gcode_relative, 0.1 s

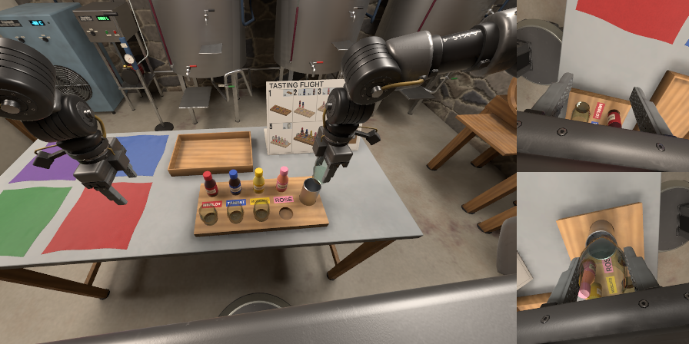R 459 -238 192, 0 0 -100, -100 0 0, 54. L 449 299 212, 0 0 -100, 100 0 0, 76. Base. Camera 126 -10 618, 63 -7 -77, -12 -99 0

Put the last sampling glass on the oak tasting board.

T1 G91 G1 X-7.1 Y17.7 Z-0.9 A0.0 B0.0 C0.0 S49.2
